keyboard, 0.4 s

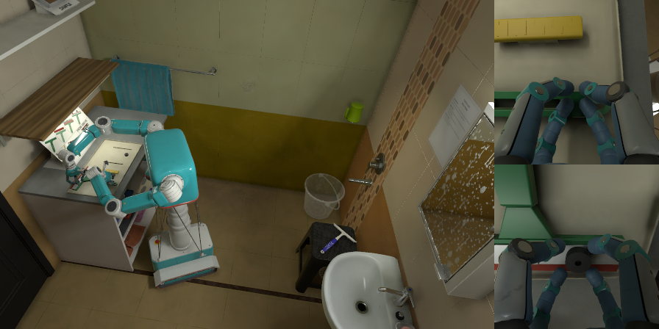R -972 1507 1382, 0 100 0, -80 0 -60, 35, tips 0 -25 123, 24 0 123, 0 24 123, -24 0 123. L -773 1504 1410, 8 82 57, 79 -40 46, 13, tips 0 13 123, 13 0 123, 0 -14 123, -13 0 123. Base. Camera 1541, 5 68 73, 100 -7 0

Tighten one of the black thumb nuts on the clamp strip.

R> x15 thumb 0 10 0 index -6 0 1 middle 0 -5 0 ring 5 0 0 L> z4 middle 0 1 0
